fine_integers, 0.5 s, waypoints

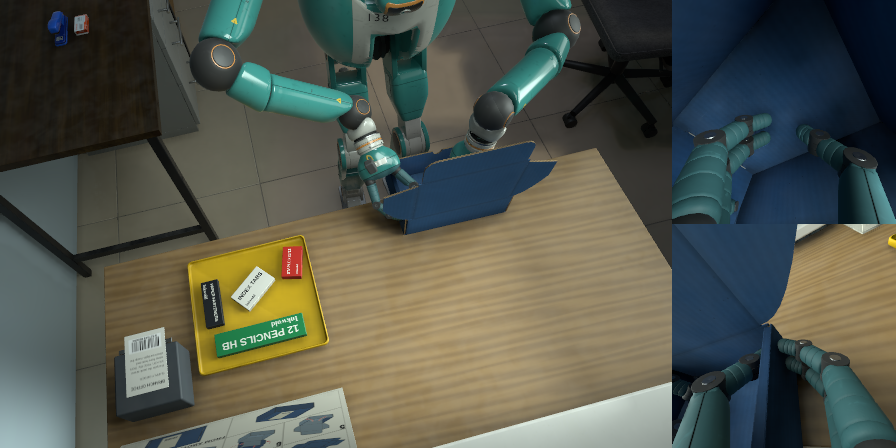R 533 -99 831, 84 21 -51, 1 -93 -37, 9, tips 0 -22 144, 12 1 145, -12 8 146. L 500 43 801, 13 -20 -97, 67 74 -7, 27, tips 0 22 144, 12 -21 146, -12 -23 147. Base. Camera 1038 -294 1774, -48 5 -88, 22 97 -6
53297,-9915,83072,-24615,2454,-13293,936,0,-2183,14433,1152,133,14456,-1152,791,14571,50000,4250,80064,10415,27523,-2121,2687,0,2194,14418,1151,-2146,14576,-1152,-2262,14676,0,0,0

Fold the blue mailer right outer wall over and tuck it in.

53299,-9614,82977,-24540,2514,-13256,0,0,-570,13832,1152,-467,14156,-1152,-1007,13772,49965,4370,78622,10413,27659,-2349,4285,0,3554,14801,1151,-2538,14781,-1152,-2299,14686,1,7,1
